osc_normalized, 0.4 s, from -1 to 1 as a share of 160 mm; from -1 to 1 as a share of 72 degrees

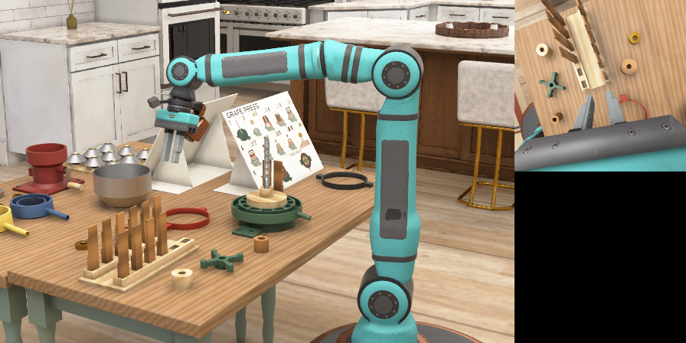R 618 145 235, 7 31 -95, 97 -24 0, 23. Camera -358 1987 798, 35 -89 -28, -93 -37 0

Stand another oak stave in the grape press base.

[0.075, 0.148, -0.330, -0.001, -0.003, 0.059, 0.58]
